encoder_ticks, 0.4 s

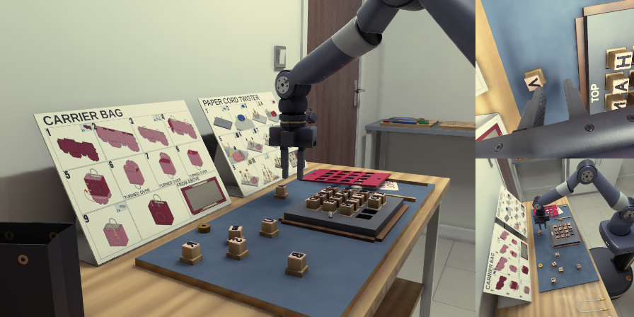R joints 15 56 64 0 62 67, 601 -145 82, -1 0 -100, -99 -14 1, 28. Torso joints 511. Base. Camera 154 784 337, 54 -82 -20, -84 -55 -1
2220,2681,2772,2049,2748,2806,28,511,0,0,2048

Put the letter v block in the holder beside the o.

2213,2746,2673,2049,2776,2802,28,511,0,0,2048
